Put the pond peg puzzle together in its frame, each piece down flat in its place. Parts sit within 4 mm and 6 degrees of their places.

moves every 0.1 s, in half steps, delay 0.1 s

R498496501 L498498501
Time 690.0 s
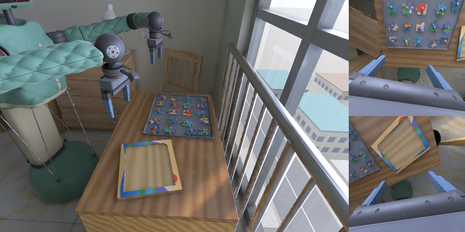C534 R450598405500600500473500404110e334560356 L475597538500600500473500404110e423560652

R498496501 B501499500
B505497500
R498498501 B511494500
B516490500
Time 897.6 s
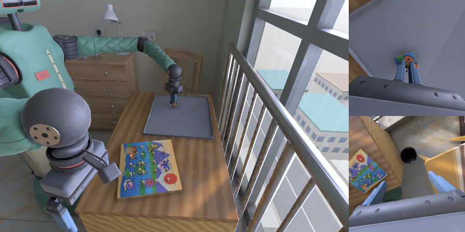C534 R457598311500600500473500404110e332566316 L501666533500600500577500436010e439599643

L442482383498492501500
L441494381498492501500
L441496379500494500500
L441496379500494500500
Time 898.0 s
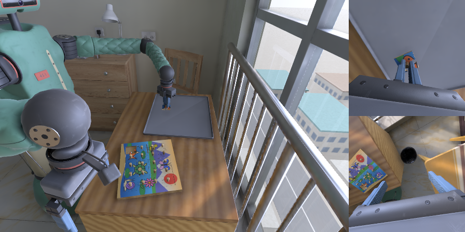C534 R457598310500600500473500404110e332566316 L489661509500600500580500440010e448599629

L439498380498494501500e545510393
L438498378498494501500e541514388
L441496381499492498500e537514384
L441498381499492498500
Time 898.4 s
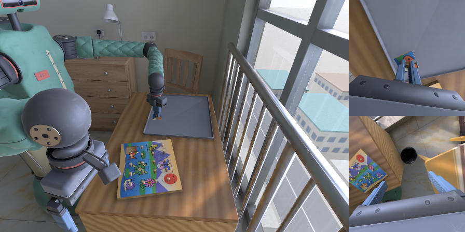C534 R457598310500600500473500404110e332566316 L477661482500600500583500444010e458601607

L441498379498494501500
L441498381498494501500
L441500381500494500500
L442502383500494500500
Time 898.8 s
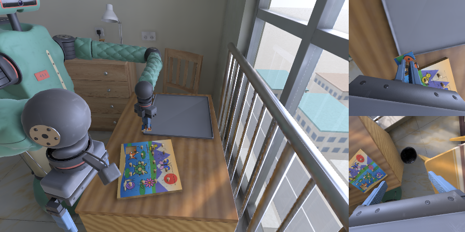C534 R457598310500600500473500404110e332566316 L464661456500600500586500449010e463604582

L446506392497494499500
L453508411497494499500
L464508433
L476504458500498500500
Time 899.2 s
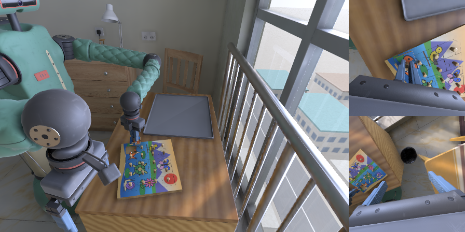C534 R457598310500600500473500404110e332566316 L453663433500600500588500453010e464606559

L491500482
L497498497
hold
hold
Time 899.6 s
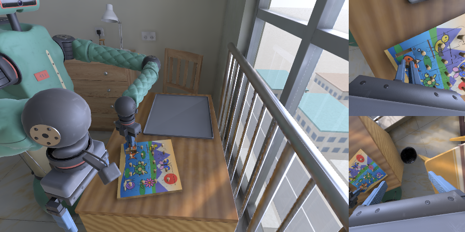C534 R457598311500600500473500404110e332566316 L450664426500600500588500453010e464607552

hold
L499502503
L499512503
L499518503
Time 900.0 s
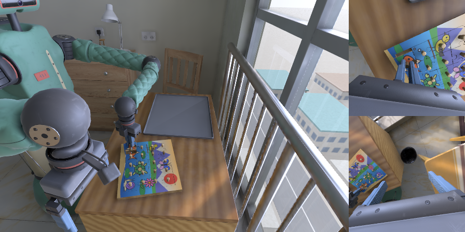C534 R457598310500600500473500404110e332566316 L450665426500600500588500453010e464607552

L498518501
L498512501
L499504503
L499500503
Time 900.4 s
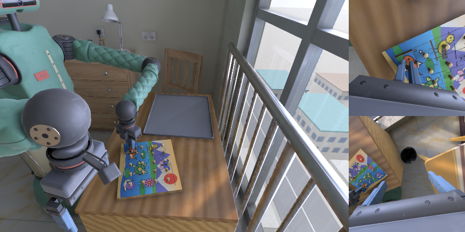C534 R457598310500600500473500404110e332566316 L450669426500600500588500453010e463610552

hold
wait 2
L499496503500498500500
L497498503500496500500
hold
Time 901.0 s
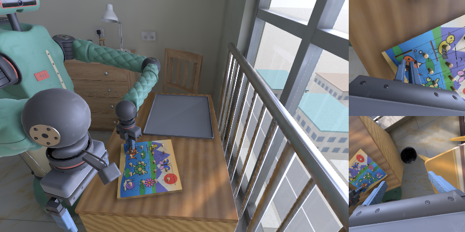C534 R457598310500600500473500404110e332566316 L450669426500600500589500454010e463610552

L499500503
L499504503
L499506503
L498506501
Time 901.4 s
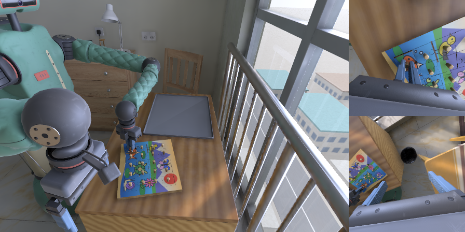C534 R457598310500600500473500404110e332566316 L450670427500600500589500455010e463610552

L498506501
hold
L499500503
hold
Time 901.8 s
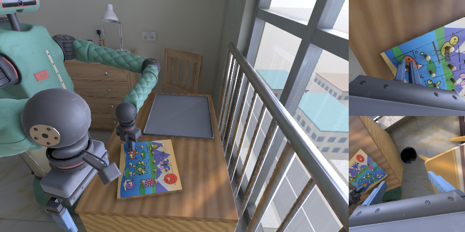C534 R457598310500600500473500404110e332566316 L450671426500600500589500455010e463611552

hold
L499498503499500498516
hold
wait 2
L499490503
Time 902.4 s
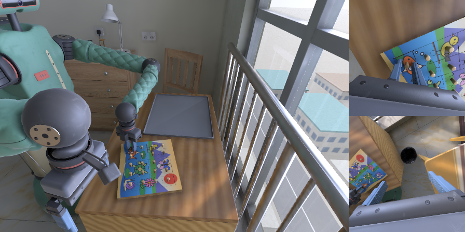C534 R457598310500600500473500404110e332566316 L450672427501600500589500455026e463611552

L499478503
L499460503
L496440506
L492426516
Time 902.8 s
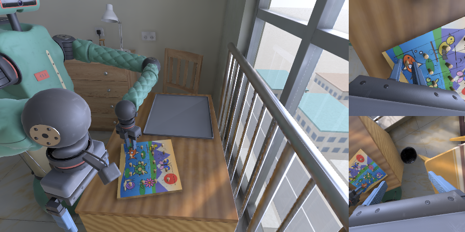C534 R457598310500600500473500404110e332566316 L450668427501600500589499455026e464609552

L486420534
L480422553499500503540
L475428571499500503540
L472440574500500500540
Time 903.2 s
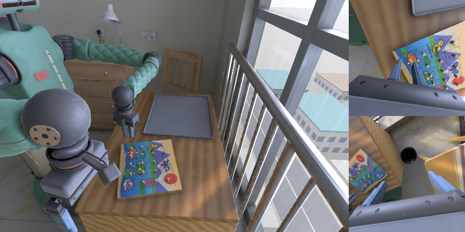C534 R457598310500600500473500404110e332566316 L447652433500600500589499455028e465601558

L473452567502500499531
L479462554
L484470541
L489480526
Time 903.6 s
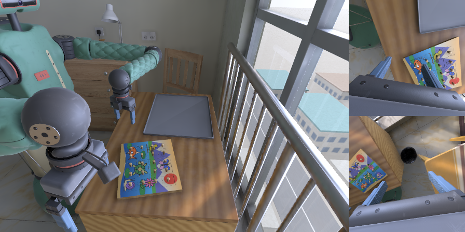C534 R457598311500600500473500404110e332566316 L442641447501600500589499455081e465596570

hold
hold
hold
L499496503
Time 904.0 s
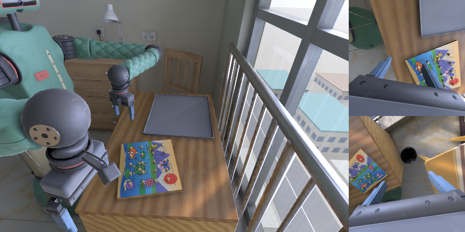C534 R457598310500600500473500404110e332566316 L441639450500600500589500455081e465595573

hold
hold
hold
hold
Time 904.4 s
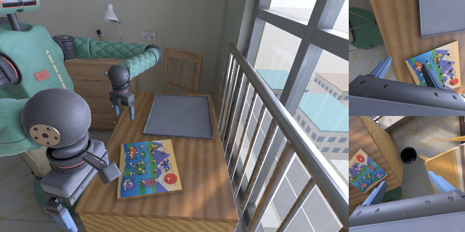C534 R457598311500600500473500404110e332566316 L441639450500600500589500455081e465595573

hold
hold
hold
hold
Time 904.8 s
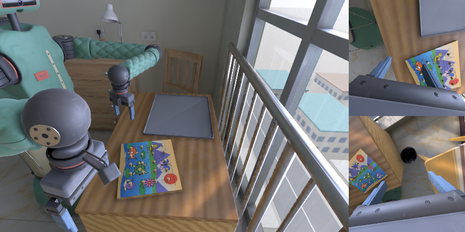C534 R457598310500600500473500404110e332566316 L441639450500600500589500455081e465595573

hold
hold
hold
hold
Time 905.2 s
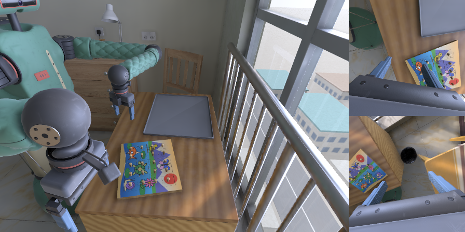C534 R457598310500600500473500404110e332566316 L441639450500600500589500455081e465595573

done
